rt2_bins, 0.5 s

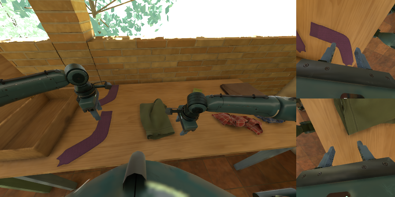R 381 -199 138, 16 1 -99, 99 1 16, 64. L 445 206 216, 1 -2 -100, -99 -17 -1, 54. Base. Head -5 42. Camera 113 -7 590, 74 -7 -67, -9 -100 0

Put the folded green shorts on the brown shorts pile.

0 137 131 115 146 133 131 106 113 54 98 105 112 109 110 128 128 128 128 128
